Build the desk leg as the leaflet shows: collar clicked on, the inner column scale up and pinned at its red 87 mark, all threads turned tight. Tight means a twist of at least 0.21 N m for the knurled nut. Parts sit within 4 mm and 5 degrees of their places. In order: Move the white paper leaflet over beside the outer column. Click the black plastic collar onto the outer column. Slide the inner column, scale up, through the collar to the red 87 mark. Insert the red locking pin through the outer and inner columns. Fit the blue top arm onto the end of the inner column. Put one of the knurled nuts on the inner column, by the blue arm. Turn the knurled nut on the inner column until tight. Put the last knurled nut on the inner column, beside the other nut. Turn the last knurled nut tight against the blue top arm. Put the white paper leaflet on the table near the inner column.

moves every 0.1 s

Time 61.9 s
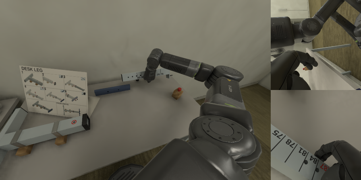C545 R525604399481549585516587454044t516519624i523578625m506578625r490543556l478542551e591561330 L389602211516566573403499522081t515502624i523406625m506405625r490459566l478460559e410579132 E463542

R469523465480499498500
R470520464480499497500t503540485
R471519462480499497500
R472517460480499496500
R473515458480499496500
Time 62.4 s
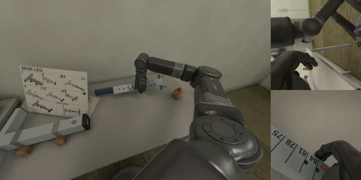C545 R509618379483578560521563425044t515519624i523578625m507578626r490543556l478542551e579566337 L389602211516566573403499522081t515502624i523406625m506405625r490459566l478460559e410579132 E463542

R474513457480498496500
R475511457480499496500
R476509457481499495500e472509509
R476507455481499495500e471509508
R476505455481499494500e470509507
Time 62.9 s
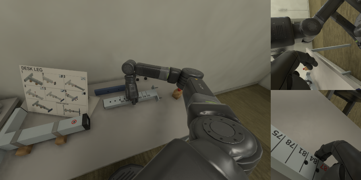C545 R498624358489593534526536410044t515519624i524578625m507578626r490543556l478542551e565571342 L389602211516566573403499522081t515502624i523406625m506405625r490459566l478460559e411579132 E463542

R477503454480500494500
R479500458482500494500
R482499462484500495500
R485497469487500496500
R490497478490500497500
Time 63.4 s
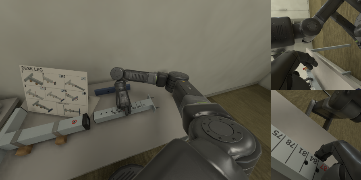C545 R488627336499600503529504404044t515519624i523578625m507578626r490543556l478542551e552577343 L389602211516566574403499522081t515502624i523406625m506405625r490459566l478460559e411579132 E463542

R495496487494500498500
hold
R500496499
hold
hold
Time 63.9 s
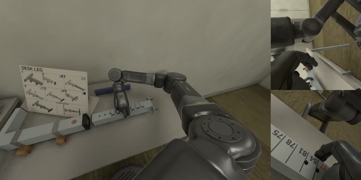C545 R487627334500600500529500404044t515519624i523577625m507578626r490543556l478542551e550578343 L389602211516566574403499522081t515502624i523406625m506405625r490459566l478460559e411579132 E463542

hold
R501496500
R502496499
hold
R502496500
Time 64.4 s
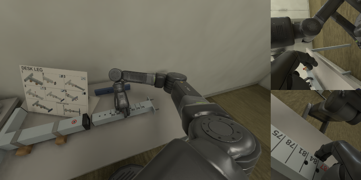C545 R487627334500600500529500404044t515519624i523577625m507578626r490543556l478542551e550578343 L389602211516566574403499522081t515502624i523406625m506405625r490459566l478460559e411579132 E463542

hold
hold
hold
R496497499499499501500
R492497497498499503500
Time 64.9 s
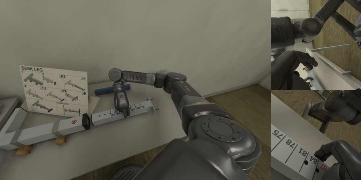C545 R486627334499600499529499404044t515519624i523577625m507577626r490543556l478542551e550578343 L389602211516566574403499522081t515502624i523406625m506405625r490459566l478460559e411579132 E463542

R489497496498499503500
R489496496499499503500
R488496496
R488496496
R487496496
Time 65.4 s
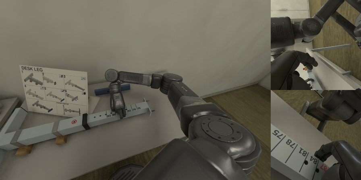C545 R481627332496600498530499405044t515519624i523577625m507577626r490543556l478542551e546580343 L389602211516566574403499522081t515502624i523406625m506405625r490459566l478460559e411579132 E463542

R484496495
R477496493
R470496490e471499499
R466496489e466499498
R465496488e466499497
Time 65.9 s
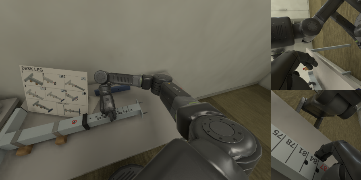C545 R467627328496600498530499405044t515519624i523577625m507577626r490543556l478542551e534580343 L389602211516566574403499522081t515502624i523406625m506405625r490459566l478460559e411579132 E463542

R466496489e466499495
R466496488e465497494
R466495489
R467496489
R471495490
